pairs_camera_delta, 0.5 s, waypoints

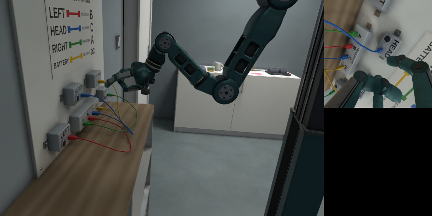R -177 -77 869, -92 34 18, -38 -88 -28, 40, tips 0 29 106, 24 14 153, -24 14 152. Base. Camera 455, 6 -94 -35

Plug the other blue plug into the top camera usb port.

position x=+22 y=-2 z=-3 rotation rx=+0.1 ry=-0.9 rz=+2.6 grip=-1 thumb thumb_x=+0 thumb_y=+0 thumb_z=-1 index index_x=+0 index_y=+0 index_z=+0 middle middle_x=+0 middle_y=+0 middle_z=+0
